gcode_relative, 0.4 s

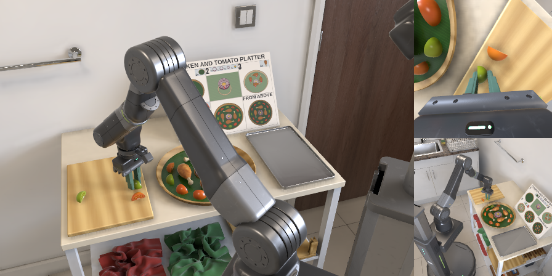R 585 -183 30, 0 0 -100, 13 99 0, 20. Base. Camera -109 560 866, 41 -72 -56, -87 -49 -1

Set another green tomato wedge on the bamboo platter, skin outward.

G91 G1 X-11.8 Y-4.1 Z35.3 A0.0 B0.0 C2.5 S16.4
